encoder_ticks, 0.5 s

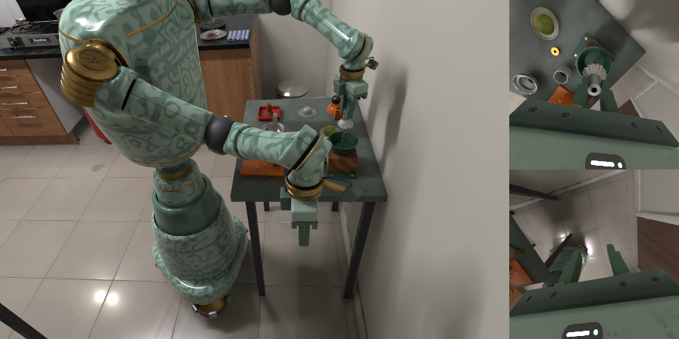R joints 59 -14 39 80 73 152 -113, 541 -342 991, 2 -1 -100, 18 -98 2, 46. L joints 100 15 -114 58 131 -87 101, 593 139 982, 0 1 -100, 58 -81 -1, 21. Torso joints 376. Base. Camera 599 -757 1546, -26 70 -67, 96 28 -8
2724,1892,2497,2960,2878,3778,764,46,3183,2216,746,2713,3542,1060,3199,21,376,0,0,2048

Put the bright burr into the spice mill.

2724,1892,2497,2960,2877,3778,763,46,3165,2213,746,2704,3527,1075,3191,0,376,0,0,2048
